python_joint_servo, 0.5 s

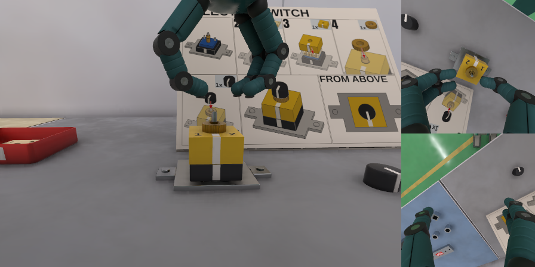R joints 134 80 -78 104 112 -100 -34, 488 -234 176, 0 0 -100, 0 100 0, 126, tips 0 -75 146, 12 74 147, -12 74 147. L joints 134 70 -82 132 -70 84 -128, 371 117 93, 0 0 -100, -79 62 0, 38, tips 0 28 130, 12 -27 131, -12 -27 131. Torso joints 334. Base. Camera 172 43 105, 86 44 -24, 45 -89 0
right.servo_j([2.331, 1.404, -1.359, 1.822, 1.954, -1.743, -0.602])
right.gripper.move(0.126)
right.move_thumb(0.000, -0.075, 0.146)
right.move_index(0.012, 0.074, 0.147)
right.move_middle(-0.012, 0.074, 0.147)
left.servo_j([2.338, 1.216, -1.424, 2.296, -1.226, 1.461, -2.236])
left.gripper.move(0.038)
left.move_thumb(0.000, 0.028, 0.130)
left.move_index(0.012, -0.027, 0.131)
left.move_middle(-0.012, -0.027, 0.131)
torso.move(0.334)
base.move(0.000, 0.000, 0.000)

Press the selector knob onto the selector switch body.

left.servo_j([2.393, 0.933, -1.462, 2.050, -1.225, 1.450, -1.892])
left.gripper.move(0.039)
left.move_thumb(0.000, 0.029, 0.130)
